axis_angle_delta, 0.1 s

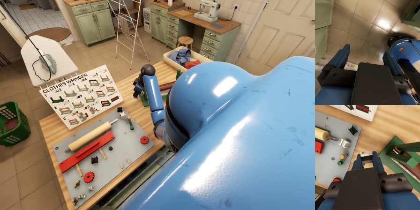R 540 -486 997, 41 11 -90, 27 -96 0, 29. L 322 669 842, 0 0 -100, 0 -100 0, 94. Base. Head -55 51. Camera 74 -63 1627, 36 -52 -77, -82 -57 0

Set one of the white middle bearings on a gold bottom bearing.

right position: -2.3 -3.3 2.4; rotation: -0.30 -0.35 -0.89 4.9; gripper: 2.0
left position: 0.0 0.0 0.0
base: 0.0 0.0 0.0
